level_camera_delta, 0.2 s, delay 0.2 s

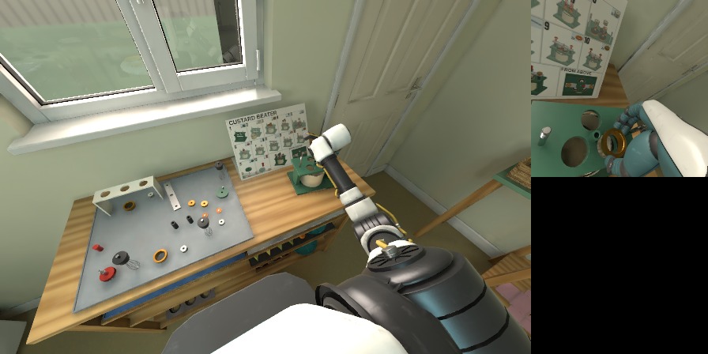R 261 546 589, 2 100 -1, 34 0 94, 40, tips 15 19 124, 24 73 125, 7 73 125, -11 43 56, -22 42 51. Base. Head -25 48. Camera 1542, 0 74 67, 100 0 0

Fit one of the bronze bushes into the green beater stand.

R500510500500500500485t501516497i499492498m500493498r500500500l501500501 B500500500
